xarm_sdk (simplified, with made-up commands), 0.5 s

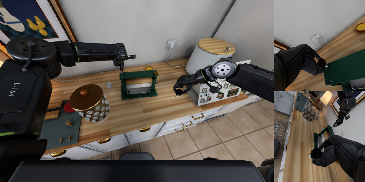R 434 -232 266, 0 0 -100, 40 92 0, 18, tips 12 18 104, 12 59 105, 6 38 53, -9 36 47, -19 35 43. L 657 109 243, 1 0 -100, -93 -37 -1, 14, tips 13 -21 104, 13 -56 105, 5 -38 53, -8 -35 47, -18 -35 43. Base. Head 0 52. Camera 130 -2 660, 61 0 -79, 0 -100 0
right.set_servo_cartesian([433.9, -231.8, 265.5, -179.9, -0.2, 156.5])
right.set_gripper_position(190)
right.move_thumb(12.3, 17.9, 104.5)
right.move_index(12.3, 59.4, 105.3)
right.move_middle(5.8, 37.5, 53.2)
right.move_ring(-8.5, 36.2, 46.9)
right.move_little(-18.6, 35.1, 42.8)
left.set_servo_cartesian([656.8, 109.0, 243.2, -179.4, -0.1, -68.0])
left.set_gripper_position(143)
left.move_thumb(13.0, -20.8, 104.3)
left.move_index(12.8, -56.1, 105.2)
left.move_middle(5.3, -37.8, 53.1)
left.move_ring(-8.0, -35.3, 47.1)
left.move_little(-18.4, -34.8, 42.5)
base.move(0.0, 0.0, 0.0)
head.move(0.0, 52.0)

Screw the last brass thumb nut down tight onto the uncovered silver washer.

right.set_servo_cartesian([433.7, -231.7, 265.7, -179.9, -0.2, 156.5])
right.set_gripper_position(34)
right.move_thumb(13.1, 31.8, 101.5)
right.move_index(14.8, 45.6, 101.5)
right.move_middle(5.8, 37.6, 53.8)
right.move_ring(-8.7, 35.7, 47.3)
right.move_little(-18.3, 35.0, 42.8)
left.set_servo_cartesian([656.9, 111.8, 230.3, -179.2, 0.5, -68.0])
left.set_gripper_position(0)
left.move_thumb(13.9, -34.1, 101.0)
left.move_index(15.0, -43.6, 102.0)
left.move_middle(5.3, -37.9, 53.1)
left.move_ring(-8.2, -34.6, 47.9)
left.move_little(-18.1, -34.8, 42.4)
base.move(-0.1, -0.1, 0.0)
